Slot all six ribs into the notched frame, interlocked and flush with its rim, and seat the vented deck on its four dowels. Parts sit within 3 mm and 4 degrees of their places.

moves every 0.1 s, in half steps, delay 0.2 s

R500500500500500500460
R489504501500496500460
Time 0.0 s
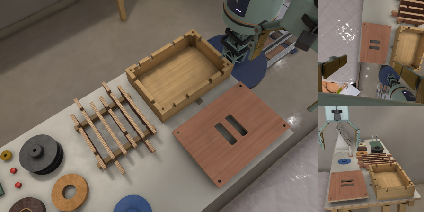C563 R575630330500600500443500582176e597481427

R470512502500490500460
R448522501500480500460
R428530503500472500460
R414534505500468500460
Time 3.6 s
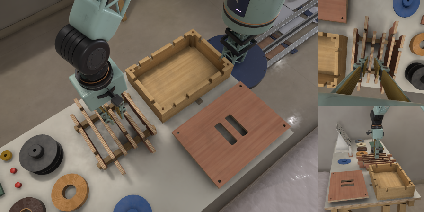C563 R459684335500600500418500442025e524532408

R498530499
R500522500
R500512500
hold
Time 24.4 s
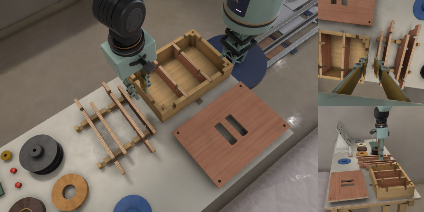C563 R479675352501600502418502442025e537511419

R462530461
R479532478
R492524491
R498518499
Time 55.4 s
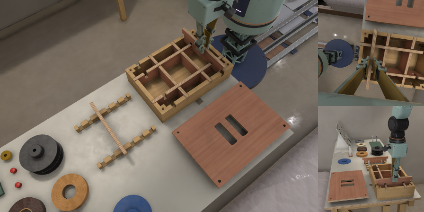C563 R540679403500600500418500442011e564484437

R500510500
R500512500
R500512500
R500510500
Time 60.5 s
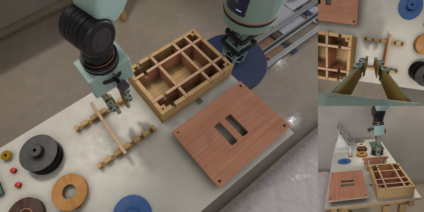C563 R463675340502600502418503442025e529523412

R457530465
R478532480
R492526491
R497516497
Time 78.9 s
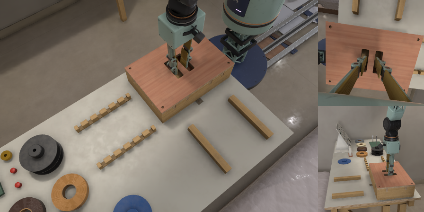C563 R516685386500600500418500443036e550495428

R500464500
R500444500
R500428500500500500540
R500418500500500500540
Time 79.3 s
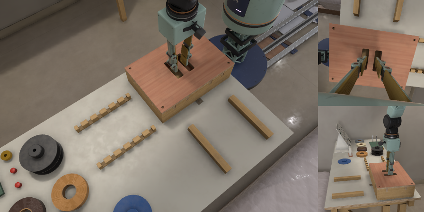C563 R516679387500600500418500443036e552493431

R500422500500500500540
R500436500501500498540
R500450500501500498540
R498468499501500498540
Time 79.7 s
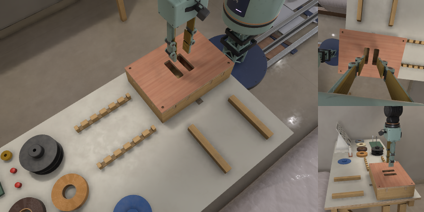C563 R517662387499600499418499443056e560483441

R500480500501500498540
R498492499501500498540
R500498500501500498540
R500502500500500500540
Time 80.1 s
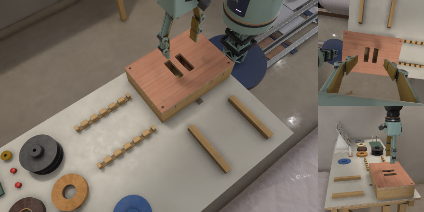C563 R517655387500600499418499443114e564480446

R500502500500500500540
R500500500500500500527
hold
hold
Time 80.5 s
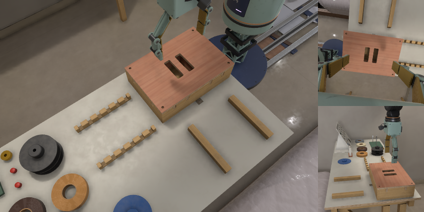C563 R516656387500600499418500443171e564480445

hold
hold
hold
hold
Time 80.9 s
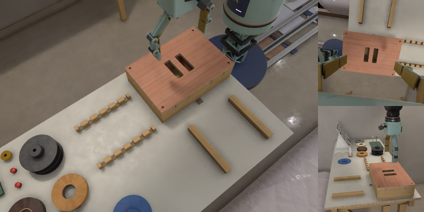C563 R516656387500600499418500443176e564480445

hold
hold
hold
hold
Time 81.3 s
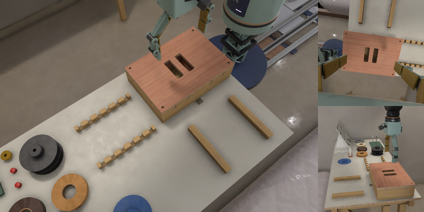C563 R516656387500600499418500443176e564480445

done
